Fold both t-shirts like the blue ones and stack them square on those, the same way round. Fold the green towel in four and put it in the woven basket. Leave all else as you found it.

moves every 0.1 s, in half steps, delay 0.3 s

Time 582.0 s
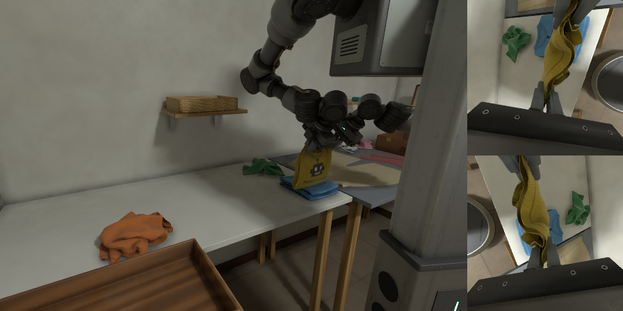C517 R590565478461581543461443572008e687536453 L566563465485581557539557428007e520496481

hold
L500500500
hold
hold
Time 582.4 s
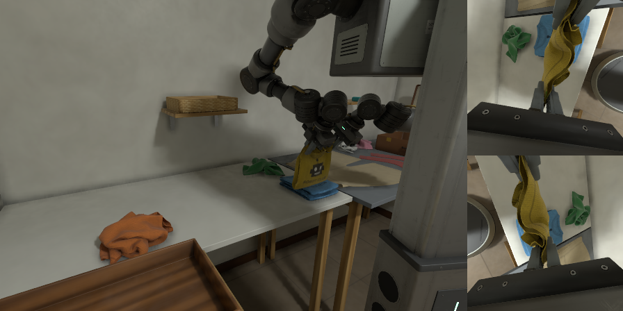C517 R590565478461581543461443572008e686537453 L566563464485581557539557428007e520496481

R500498500 L500498500
Re499506508 Le498506502
Re495514516 Le499512506
Re494522519 Le501516508
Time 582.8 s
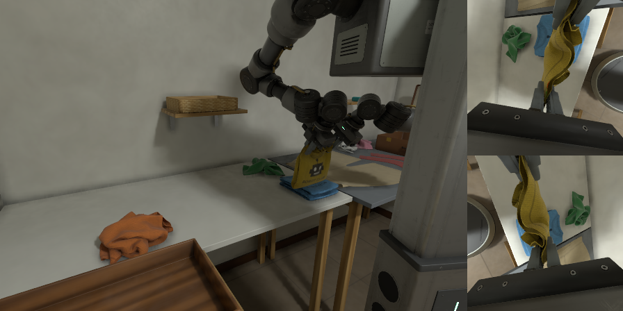C517 R590565478461581543461443572008e686537453 L566563464485581557539557428007e520496481

Re493522515 Le503516508
R500500500e495520512 L500500500e505512508
Re497512506 Le509504509
hold
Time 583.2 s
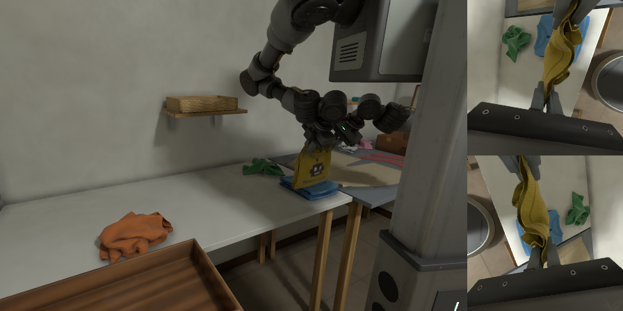C517 R590565478461581543460443572008e685540457 L566563465485581557539557428007e520499482

hold
hold
hold
hold
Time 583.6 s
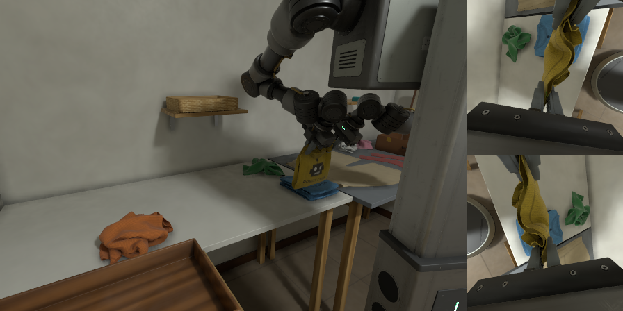C517 R590565478461581543461443572008e685542458 L566562464485581557539557428007e522499483

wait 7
R497500506498500498500 L499502506496500498500
R497502512494500497500 L497502512494500497500e461504487
R496504520490498495500 L496504520492498495500e437514473
R494504525487498493500 L494504525489498493500e427522462
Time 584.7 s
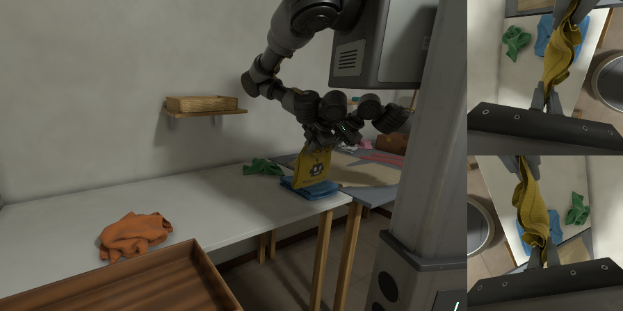C517 R590565479461581543460443572008e684542456 L566563465485582556539557428007e521499483

R492504529487498493500 L492504529487498491500e426528452
R492504529489500493500 L494504529487500491500e435534449
R496504526490500495500 L496504524491500493500e454530456
R500502518494500495500 L498502518494500497500e471524468
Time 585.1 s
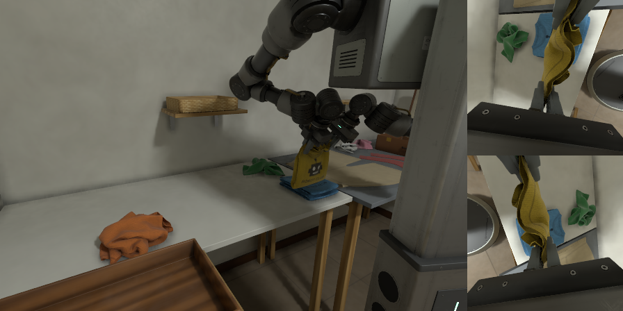C517 R589565483464586535457451576008e673550439 L565563470488586549543549424007e507503476

R501502508496500496500 L501500510e487512483
hold
hold
hold
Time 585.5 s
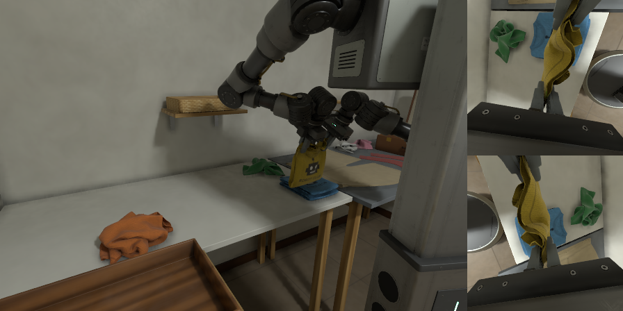C517 R588566487467589531455456578008e666550438 L564564473490589544544544422007e500508469

hold
hold
hold
hold
hold
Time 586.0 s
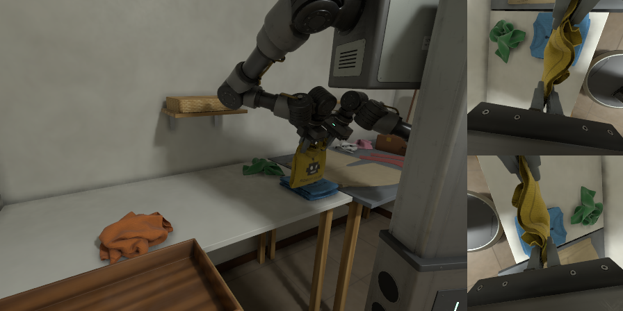C517 R588566487467589531455456578008e666550438 L564564474490589545544544422007e500508469

hold
hold
hold
hold
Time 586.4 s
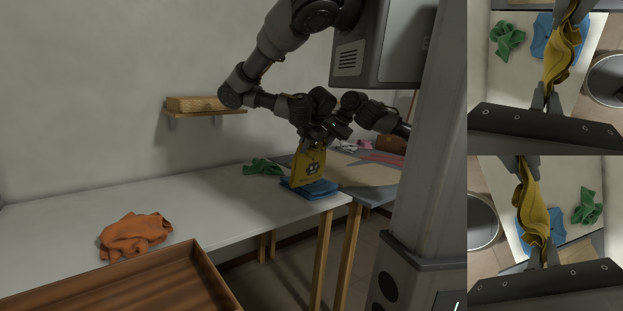C517 R588566487467589531455456578008e666550438 L564564473490589545544544422007e500508469

hold
hold
hold
hold
